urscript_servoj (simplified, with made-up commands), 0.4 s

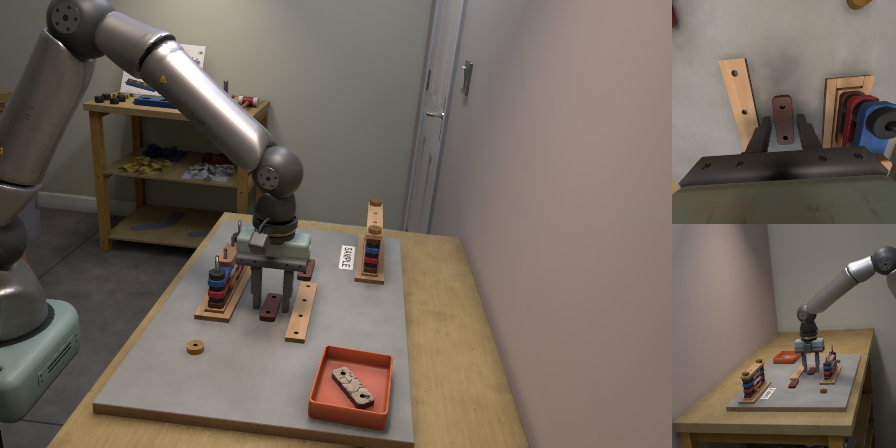R joints 64 22 -33 108 14 54 -102, 33 -470 32, 0 0 -100, 2 100 0, 37. Torso joints 404. Base. Camera -752 -579 501, 93 2 -38, 5 -99 8
servoj([1.1151, 0.3831, -0.5760, 1.8819, 0.2520, 0.9499, -1.7820])
rq_move(169)
set_torso([0.404])
set_base([0.000, 0.000, 0.0000])

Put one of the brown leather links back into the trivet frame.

servoj([1.1150, 0.3820, -0.5763, 1.8838, 0.2517, 0.9488, -1.7824])
rq_move(202)
set_base([0.000, 0.000, 0.0002])
